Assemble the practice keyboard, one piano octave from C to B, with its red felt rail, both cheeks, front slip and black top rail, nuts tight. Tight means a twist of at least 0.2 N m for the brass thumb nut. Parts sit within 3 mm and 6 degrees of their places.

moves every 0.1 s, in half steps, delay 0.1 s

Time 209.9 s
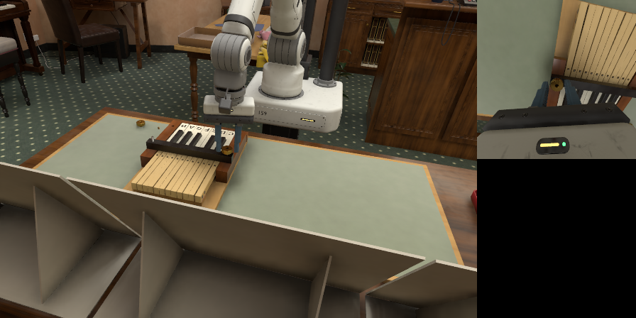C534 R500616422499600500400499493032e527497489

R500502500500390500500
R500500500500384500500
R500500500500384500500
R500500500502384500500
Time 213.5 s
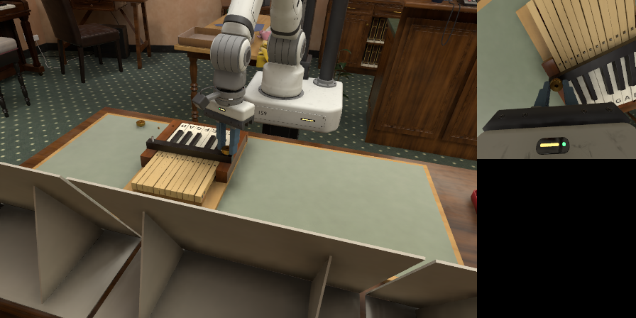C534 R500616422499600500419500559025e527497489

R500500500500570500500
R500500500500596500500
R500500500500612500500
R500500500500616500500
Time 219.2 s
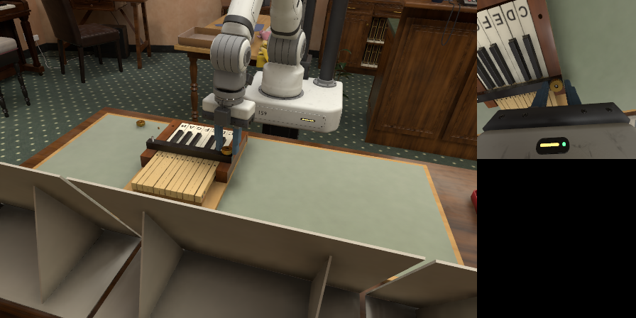C534 R500616422499600500596501472032e527497489

R500498500500384500500
R500498502500384500500
R500500500500382500500
R500500500500384500500
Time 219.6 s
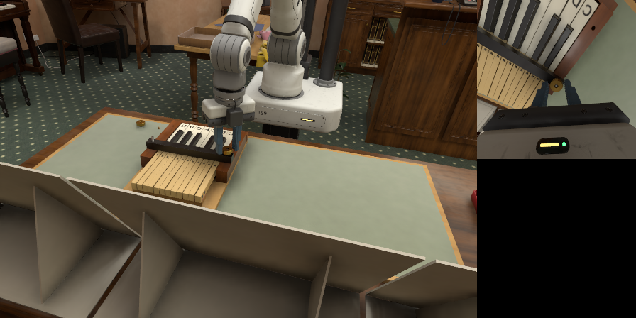C534 R500616422499600500586501550032e527497489

R500500500500384500500
R500498500500384500500
R500500500500382500500
R500500500500382500500
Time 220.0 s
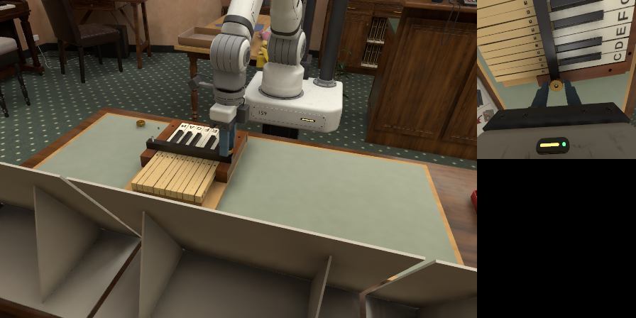C534 R500616422500600500523500597032e527497489

R500500502500384500500
R500500502500386500500
R500500500500402500500
R500500500500422500500
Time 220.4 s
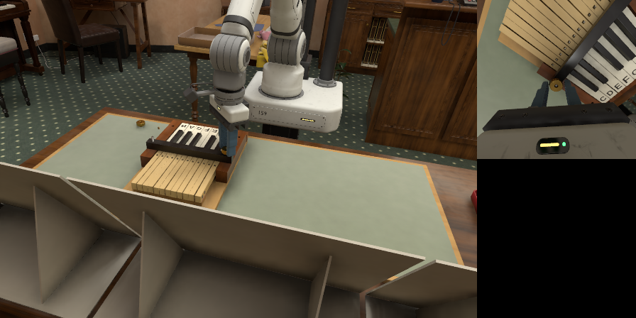C534 R500616422500600500446500584032e527497489

R500498500500456500500
R500498500500482500500
hold
R500500500500500500468
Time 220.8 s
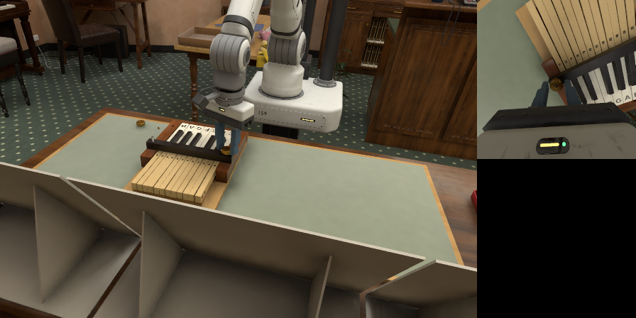C534 R500616422500600500419500559032e527498489

hold
R500502502
hold
hold
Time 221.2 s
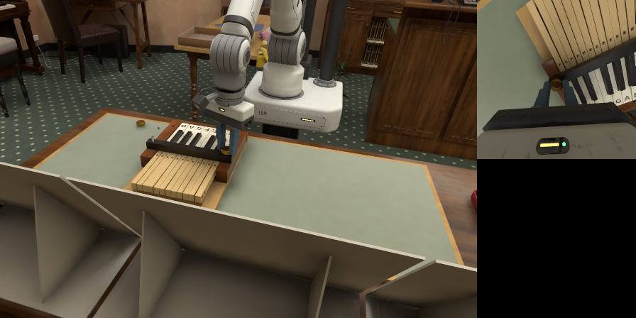C534 R500616422499600500419500559025e527498489

hold
R500502500500528500500
R500502500500558500500
R500502500500590500500
R500502500500608500500
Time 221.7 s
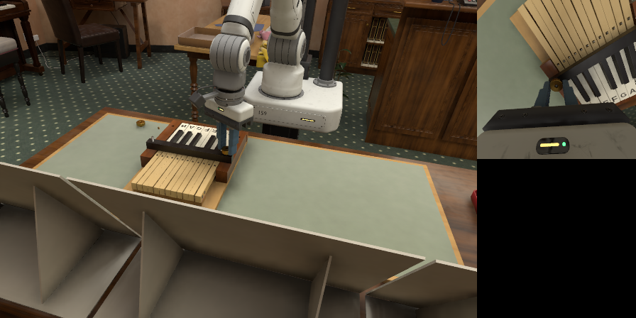C534 R500616422499600500431500572025e527498489

R500502500500618500500
R500502500500620500500
R500502500500622500500
R500502500500622500500
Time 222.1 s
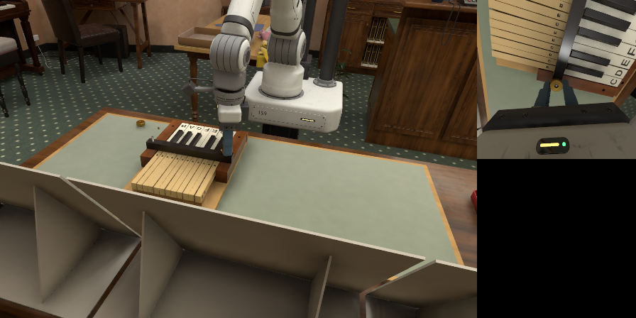C534 R500616422500600500491500600025e527498489

R500500500500622500500
R500500502500618500500
R500500502500602500500
R502500502500584500500
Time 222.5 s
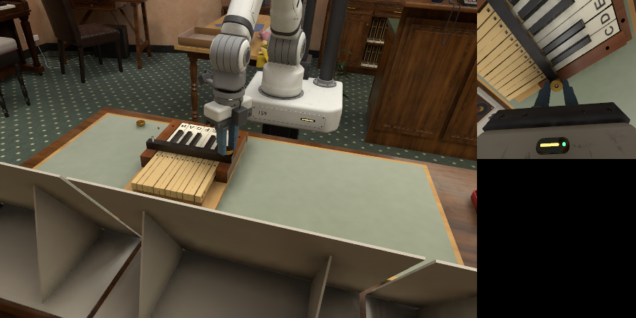C534 R500616422500600500575501566025e527498489

R502500502500570500500
R502500502500562500500
R502500502500560500500
R502500502500558500500
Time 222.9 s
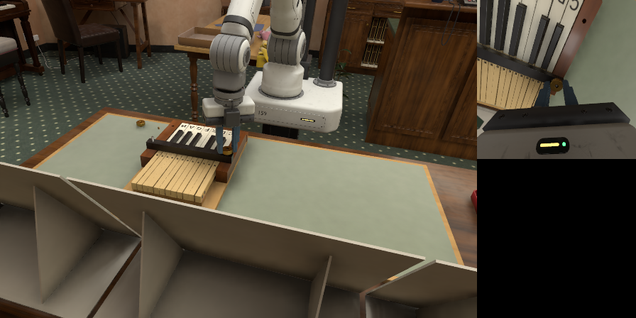C534 R500616422500600500598501520025e527497489

R502500500500546500500
R502500500500530500500
R500500500500500500500
hold
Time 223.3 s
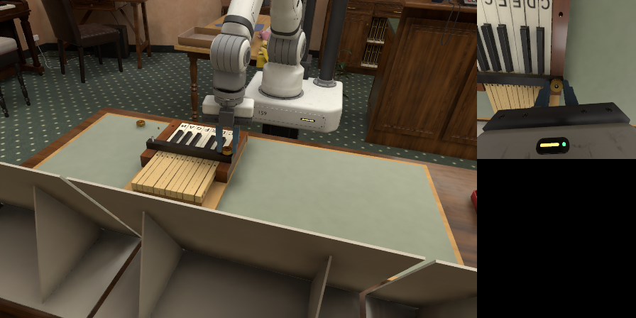C534 R500616422499600499599501490025e527497489

hold
hold
hold
R500500500500502500500
R500500500500522500500
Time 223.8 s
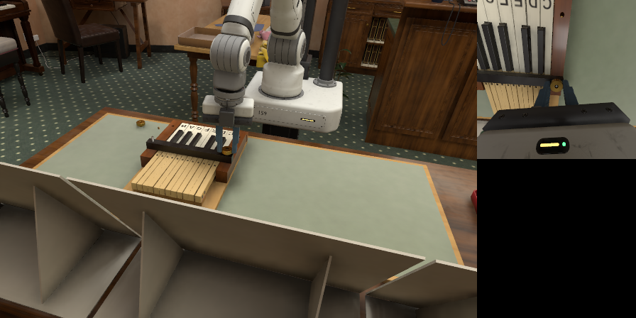C534 R500616422499600499600501492025e527497489

R500500500500546500500
R500500500500558500500
R500500500500558500500
R500500500500538500500
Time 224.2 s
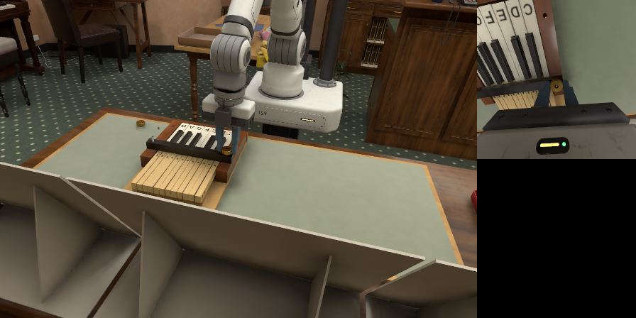C534 R500616422499600500595501468025e527497489

hold
hold
hold
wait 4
R500502500500520500500
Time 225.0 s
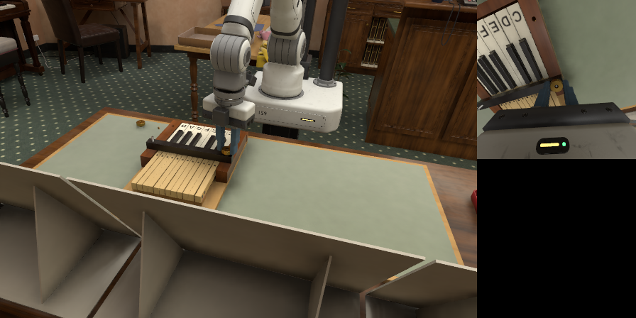C534 R500616422499600500588501453025e527498489

R500502500500540500500
R500500502500550500500
R500500502500548500500
R500500500500498500500
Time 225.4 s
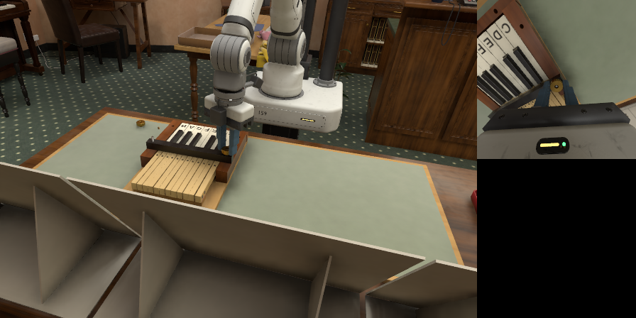C534 R500616422499600500574500433025e527498489

hold
hold
hold
hold
R500500500500516500500
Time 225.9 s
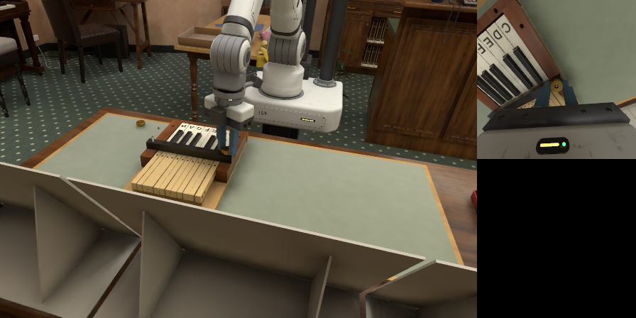C534 R500616422499600500577500436025e527498489

R500500500500532500500
R500500500500542500500
R500500500500542500500
R500500500500542500500
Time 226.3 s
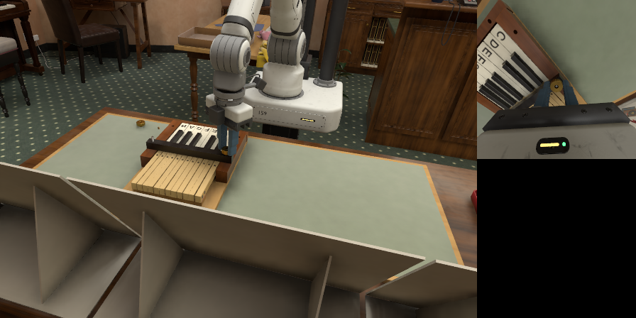C534 R500616422499600500568500426025e527498489

R500500500500540500500
R500500500500526500500
R500500500500512500500
hold
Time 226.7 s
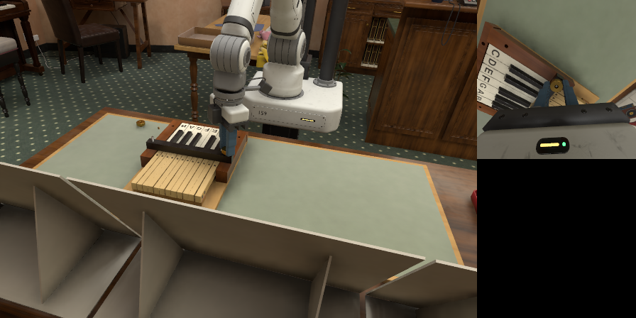C534 R500616422499600500544500410025e527498489

hold
R500498500500500500514
R500498500500500500507
hold
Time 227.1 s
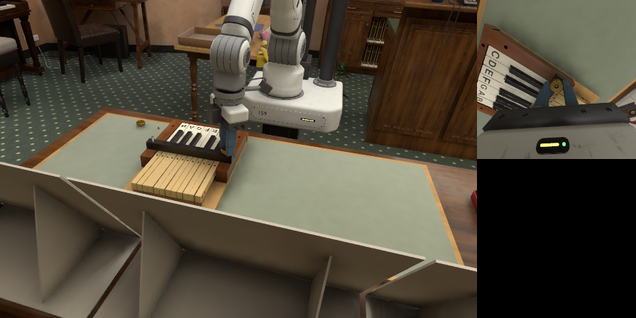C534 R500616422499600500543500410026e527498489

hold
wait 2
R497478504
R490456511500494500508
R468452532500474500500
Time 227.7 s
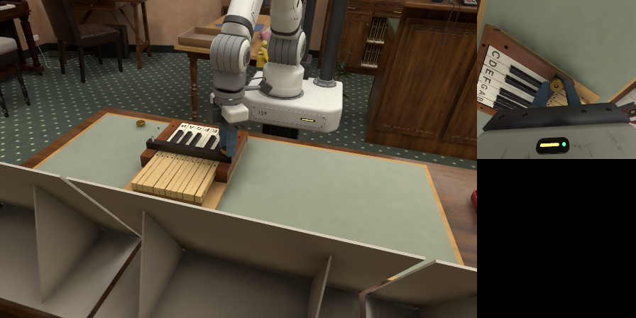C534 R500615422499600500543500410032e527497490

R440468557500452500500
R420486572500438500500
R415494578500434500500
R415498578500432500500
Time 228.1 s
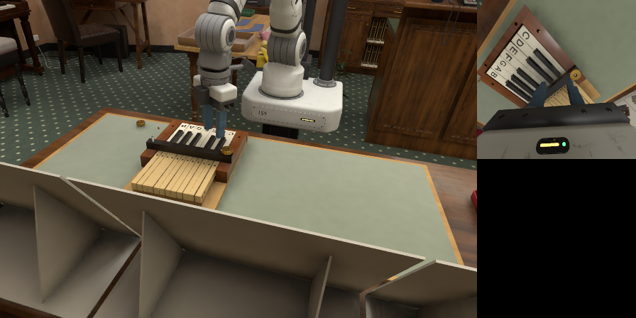C534 R490608432499600499566500425040e525493498

R415500580502432500500
R413500579502432500500
R415500580502432500500
R415500580500430500500
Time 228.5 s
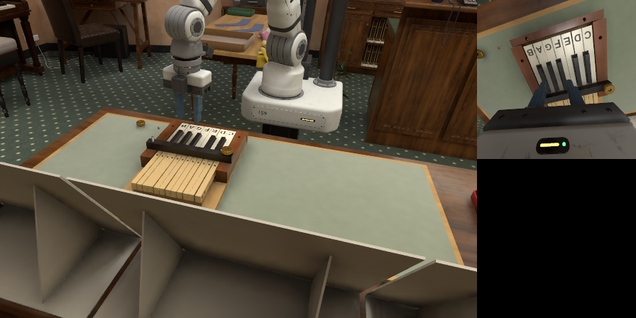C534 R472608448500600500593500463040e519492505

R415500580500430502500
R413500579500432502500
R413500577502432502500
R413502577502432500500
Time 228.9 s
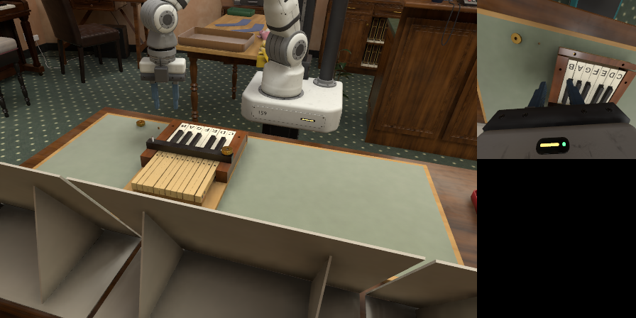C534 R455608464500600499599500510040e512492511

R415506576500432500500
R422518570500440500500
R436536560500448502500
R454554542502462502500
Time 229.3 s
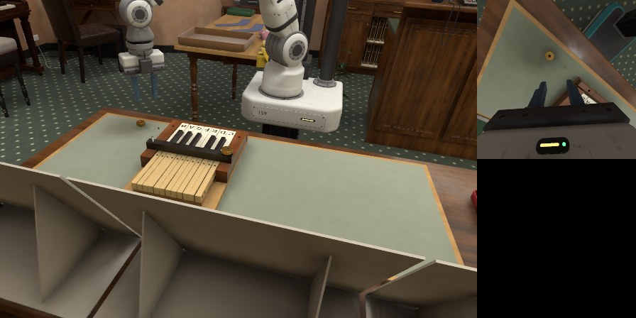C534 R438609479501600499585500553040e503495515

R470564526502476502500
R486560512
R496548503500496500500
R500526500
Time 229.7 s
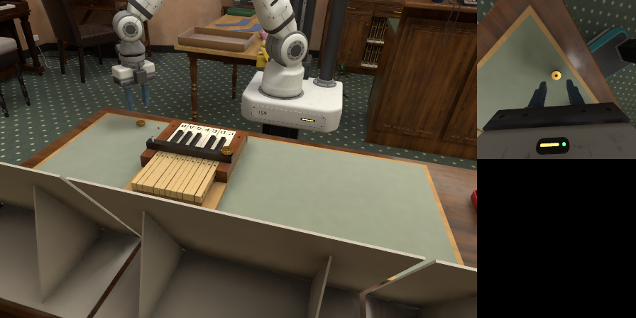C534 R431621485500600500573500568040e494500515

hold
R500500500
hold
hold
hold
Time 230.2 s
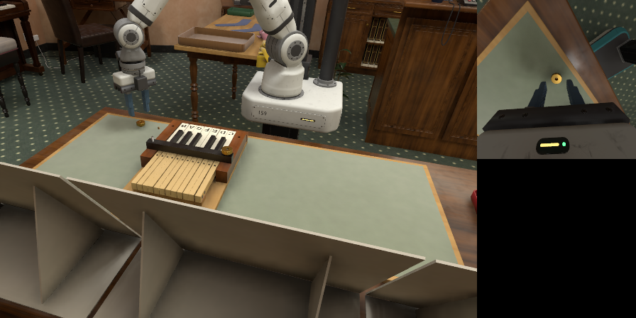C534 R431624485500600500573500569040e493502514

hold
R500514500
R500530500
R500538500
R500536500
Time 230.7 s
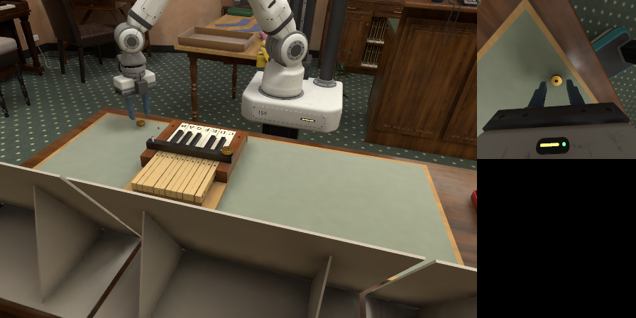C534 R431628485500600500573500569040e491503513

R500528500
R500524500
R500514500
hold
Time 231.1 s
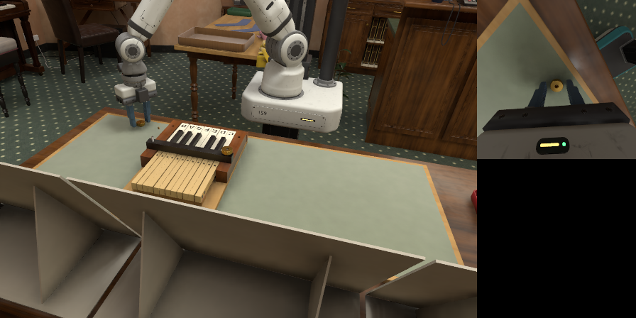C534 R431634485500600500573500569040e488506512

hold
R500498500500500500460
hold
hold
hold
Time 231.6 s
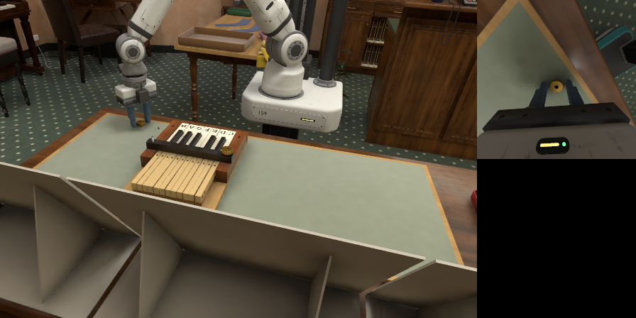C534 R431634485500600500573500569033e488506512

hold
hold
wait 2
R500478500
R500454500
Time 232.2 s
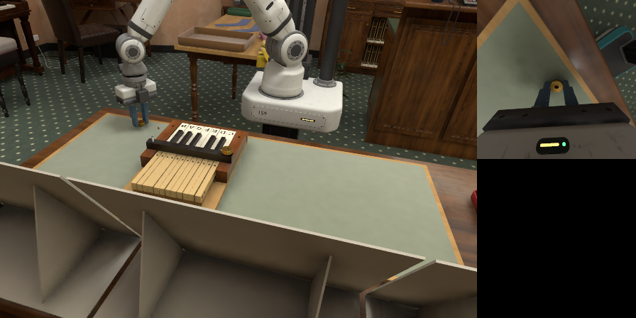C534 R431634485500600500573500569025e488506512

R500428500
R503416496500498500500
R506410483500488500500
R514414468500478500500
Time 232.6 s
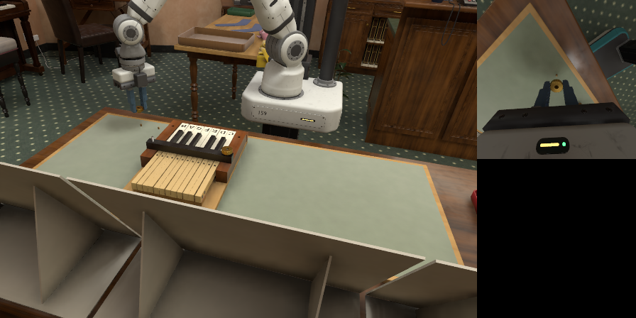C534 R431622485500600500572500569025e494500514

R523432445500462500500
R530450423500448500500
R538474410500438500500
R539488404498436500500
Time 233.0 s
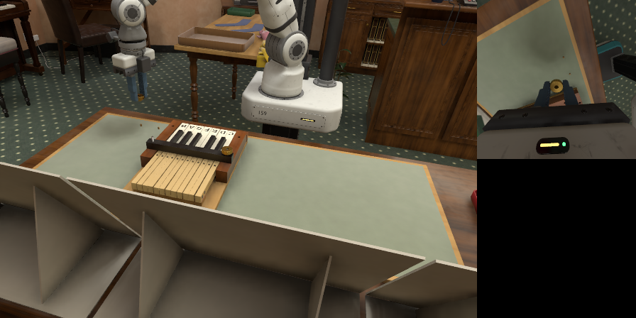C534 R436606472499600500549500587025e502496513

R541498405498434500500
R539500404498434500500
R541500405500434500500
R541502407500434500500
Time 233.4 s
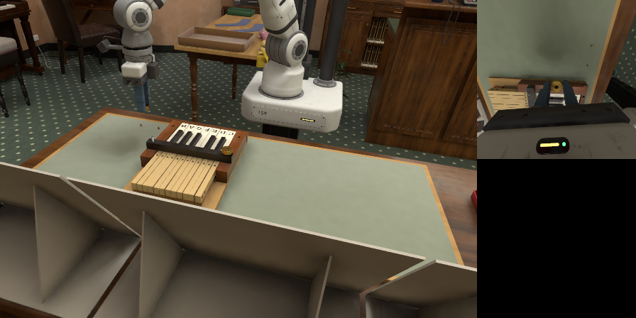C534 R444606453499600500505500600025e505497505

R538506408500436500500
R535514418498444500500
R521526446498464500500
R509534477498484500500
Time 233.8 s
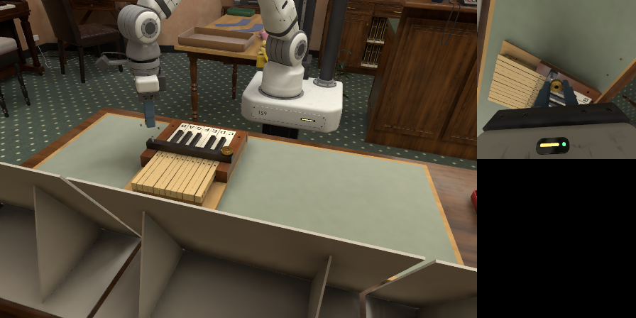C534 R452608435499600500464500593025e506501496

R503524496
hold
R500500500500500500500
hold
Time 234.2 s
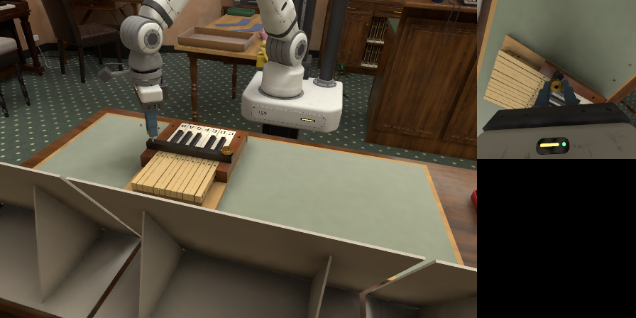C534 R453612434499600499460500592025e505503493

hold
hold
hold
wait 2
R502500502
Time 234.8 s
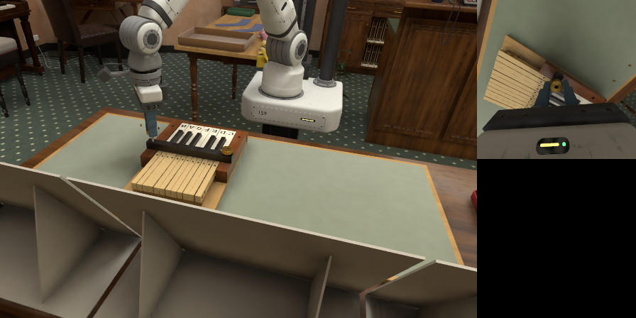C534 R452612434499600500460500592025e505503493

R501502504
R499506504
R500508502
R500512500
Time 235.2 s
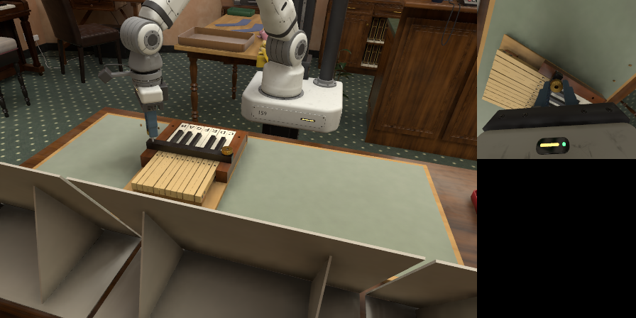C534 R452613435499600500460500592025e505503493

R500512500
R500512500
R500510500
R500508500
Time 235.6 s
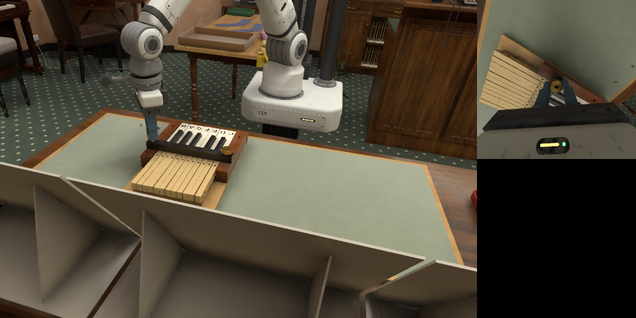C534 R452615435499600500460500592025e504504492

hold
hold
R502504502500528500500
R502504502500556500500
R502504502500584500500
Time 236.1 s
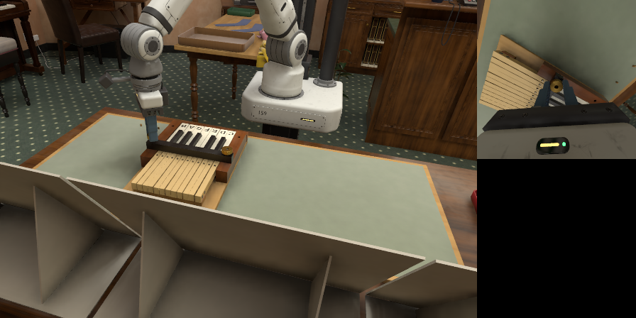C534 R452616434499600499466500594025e504504492

R502504502500602500500
R502504500500612498500
R502504500500614498500
R502504500500614498500
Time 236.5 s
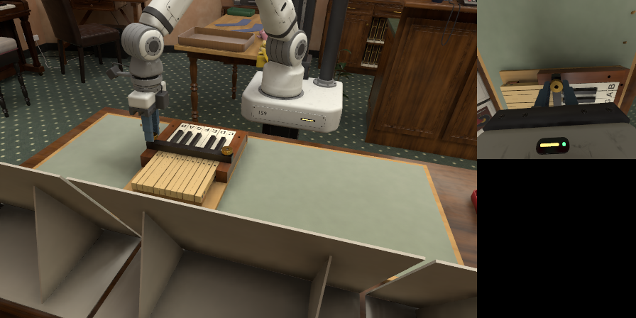C534 R452616435499600500530501595025e504504492

R500504500500616500500
R500502500500616500500
R500502500500614500500
R500502500500614500500
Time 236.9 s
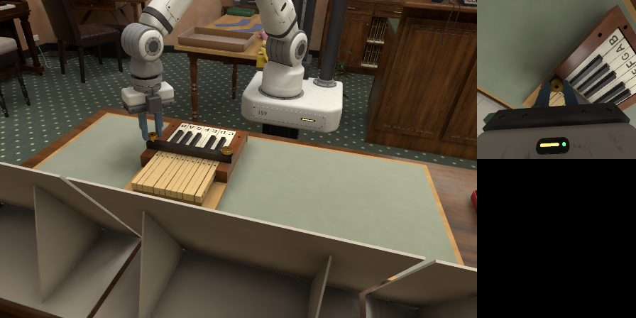C534 R452616435499600500589501546025e504504492

R500502500500614500500
R500502500500614500500
R500502500498614500500
R500502500498614500500
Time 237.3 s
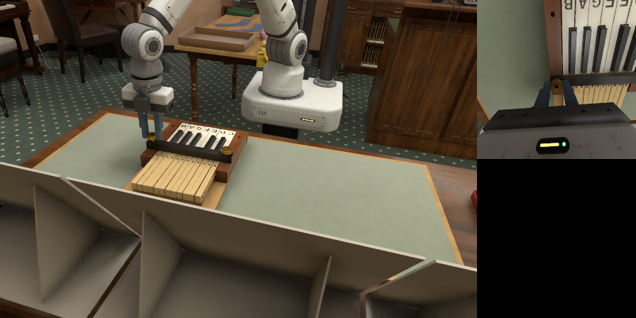C534 R452616435499600500595501469025e504504492

R500502500500614500500
R500502500500614498500
R500502500500608500500
R500502500500584500500
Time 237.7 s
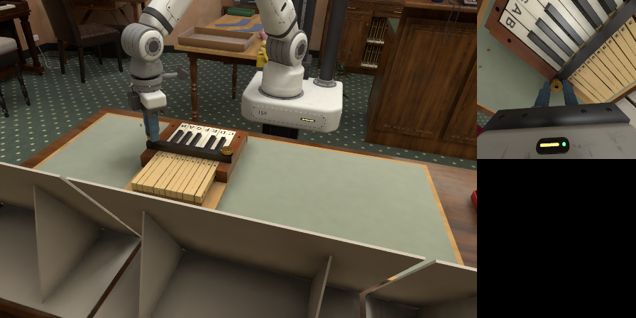C534 R452616435499600500545500411025e504504492

R500502502500556500500
R500502502500542500500
R500502502500538500500
R500502502500538500500
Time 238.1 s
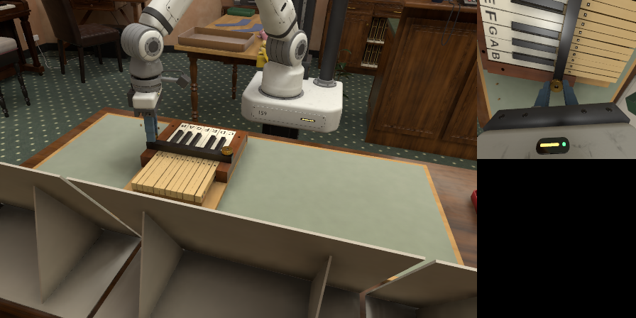C534 R452616435499600500500500400025e504504492

R500502502500538500500
R500502502500536500500
R500502502500536500500
R500502502500536500500
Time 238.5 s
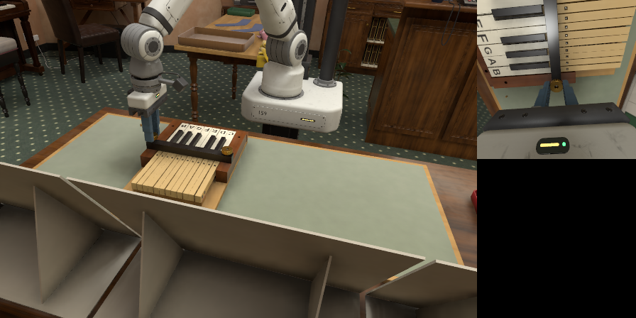C534 R452616434499600500474500404025e504504492

R500502502500538500500
R500502502500538500500
R500502502500538500500
R500502502500536500500
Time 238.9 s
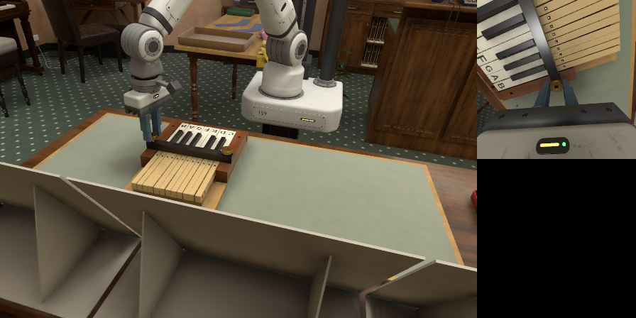C534 R452616434499600500450500414025e504504492

R500502502500536500500
R500502502500538500500
R500502502500538500500
R500502502500538500500
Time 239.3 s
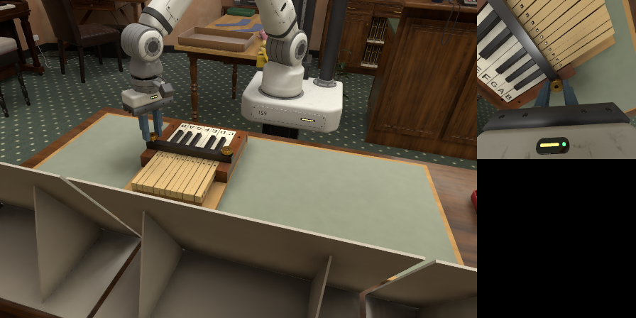C534 R452616434499600500432500427025e504504492

R500502502498542500500
R500502502498566500500
R500502502500592500500
R500502502502608500500
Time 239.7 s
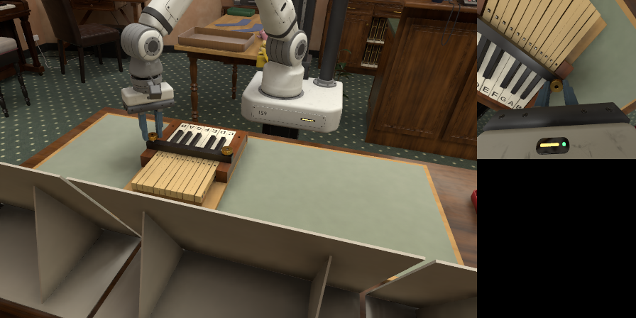C534 R452616434500600499410499457025e504504492

R500502502500610500500
R500502502500596500500
R500502502500576500500
R500502502500544500500
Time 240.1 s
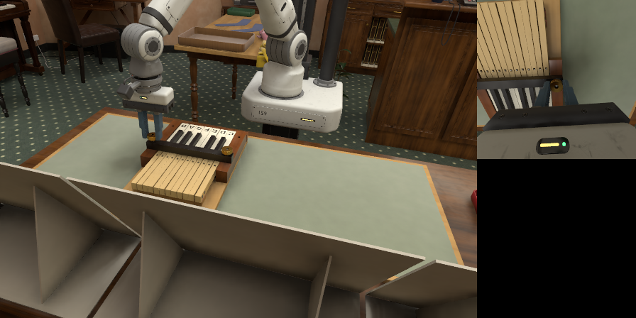C534 R452616434499600499402499520025e504504492

R500502502500518500500
hold
hold
R500502502500498500514
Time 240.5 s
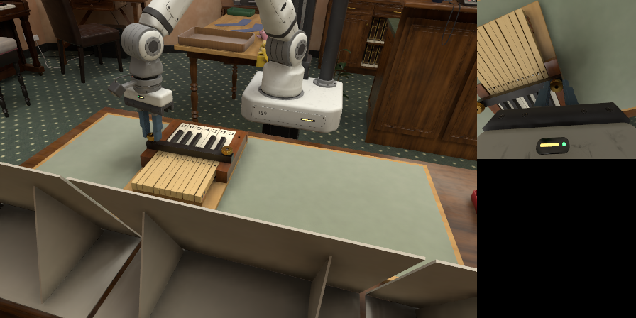C534 R452616434499600499411500546025e504504492

R500502502500498500507
hold
hold
R502500500500496500500
